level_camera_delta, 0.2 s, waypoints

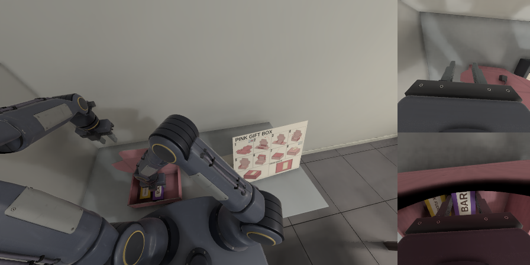R -216 742 212, 0 100 0, 99 0 13, 55. L -408 498 345, -2 99 10, 98 0 18, 40. Base. Camera 761, 0 79 62, 100 0 0

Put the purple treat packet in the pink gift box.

R500500500500500500515 L500500500 B500500500
